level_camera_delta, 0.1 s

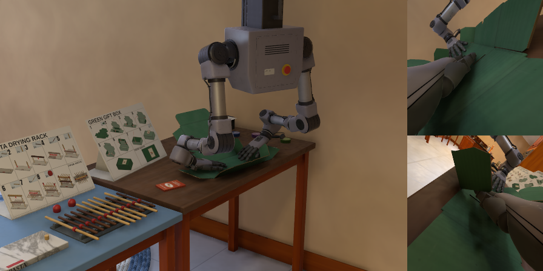R 267 936 2692, -13 98 -12, -71 -18 -68, 30, tips 56 104 74, 30 143 97, 5 155 101, -20 145 97, -44 122 85. L 27 952 2492, 26 94 21, -76 33 -56, 30, tips 56 -104 75, 30 -143 97, 5 -154 101, -20 -145 97, -45 -123 84. Base. Camera 1707, 0 28 96, 100 0 0

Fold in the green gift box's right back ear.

R499508497501500498497t500500500i500499501m500498502r500500500l500500501 L497514491493500508485t500500500i498514513m500528522r501504504l500499499 B500500500
